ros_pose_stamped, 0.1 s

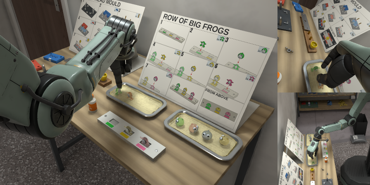R 606 400 78, -1 -1 -100, 58 81 -1, 9, tips 20 36 149, 21 76 150, 8 52 90, -13 48 80. Camera 197 -237 551, 50 65 -57, 77 -63 -3
pose: {position: {x: 0.6058, y: 0.3998, z: 0.0785}, orientation: {x: -0.307, y: -0.952, z: 0.005, w: 0.002}}
gripper: {position: 0.0092}
thumb: {thumb_x: 0.0197, thumb_y: 0.0361, thumb_z: 0.1487}
index: {index_x: 0.0207, index_y: 0.0764, index_z: 0.1500}
middle: {middle_x: 0.0082, middle_y: 0.0523, middle_z: 0.0896}
ring: {ring_x: -0.0133, ring_y: 0.0484, ring_z: 0.0798}

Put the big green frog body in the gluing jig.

pose: {position: {x: 0.6128, y: 0.4201, z: 0.0683}, orientation: {x: -0.282, y: -0.959, z: -0.001, w: 0.004}}
thumb: {thumb_x: 0.0196, thumb_y: 0.0360, thumb_z: 0.1487}
index: {index_x: 0.0205, index_y: 0.0765, index_z: 0.1500}
middle: {middle_x: 0.0073, middle_y: 0.0522, middle_z: 0.0898}
ring: {ring_x: -0.0135, ring_y: 0.0484, ring_z: 0.0804}
